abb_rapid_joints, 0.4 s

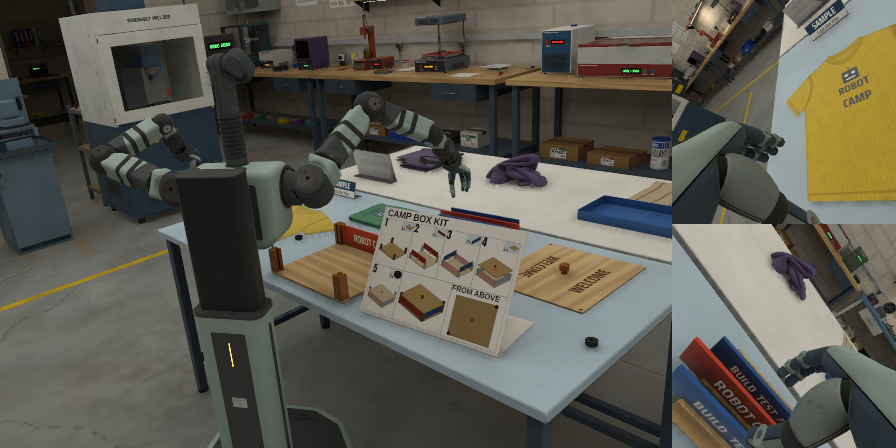R joints 136 21 -47 85 -29 -9 2, 510 -563 979, 0 0 -100, 89 -46 0, 55, tips 12 8 105, 20 75 105, 5 75 105, -8 34 56. L joints 166 76 44 123 81 -2 -44, 423 365 1061, -1 0 -100, -100 -5 1, 81, tips 13 10 103, 18 -89 104, 3 -89 105, -11 -90 102. Torso joints 706. Base. Camera -1458 -788 1613, 89 30 -34, 29 -95 -10
T_ROB_R: MoveAbsJ [135.6,20.9,-47.5,84.7,-28.5,-9.2,1.5], vmax, fine, tool0;
T_ROB_R: g_MoveTo 54.9;
T_ROB_R: Set_thumb [12.5,7.7,104.7];
T_ROB_R: Set_index [19.8,75.0,105.5];
T_ROB_R: Set_middle [5.3,75.2,105.3];
T_ROB_R: Set_ring [-8.4,33.5,55.7];
T_ROB_L: MoveAbsJ [166.1,76.2,44.2,122.9,80.6,-2.2,-44.5], vmax, fine, tool0;
T_ROB_L: g_MoveTo 80.6;
T_ROB_L: Set_thumb [12.6,10.3,103.3];
T_ROB_L: Set_index [17.7,-89.0,104.3];
T_ROB_L: Set_middle [3.4,-89.5,105.3];
T_ROB_L: Set_ring [-10.6,-90.1,102.1];
Set_torso [706.2];
Set_base [0.0,0.0,0.0];

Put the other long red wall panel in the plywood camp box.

T_ROB_R: MoveAbsJ [132.2,26.6,-46.4,75.2,-29.1,-12.6,1.8], vmax, fine, tool0;
T_ROB_R: g_MoveTo 28.4;
T_ROB_R: Set_thumb [12.5,17.0,104.7];
T_ROB_R: Set_index [19.8,58.2,105.6];
T_ROB_R: Set_middle [5.2,58.5,105.4];
T_ROB_R: Set_ring [-8.4,33.8,55.9];
Set_base [-0.2,0.2,0.0];
